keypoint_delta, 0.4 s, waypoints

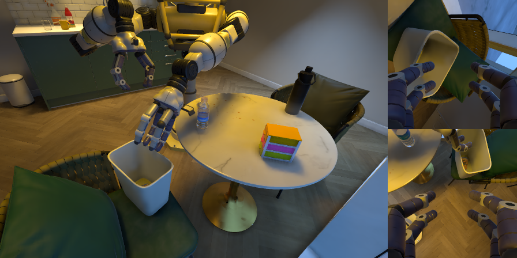R -275 376 897, 16 94 -31, -79 -7 -60, 87, tips 29 -56 235, 29 56 235, -29 56 235, -29 -57 235. L -154 481 567, -38 67 -63, -1 -69 -72, 95, tips 29 60 235, 29 -61 235, -29 -61 234, -29 61 234. Camera 1293, 3 58 81, 100 -4 0

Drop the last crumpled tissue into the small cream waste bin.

R638488536501497497506503506t500501500i500500500m500500500r500500500 L522396511502506499511508509t500500500i500500500m500500500r500500500
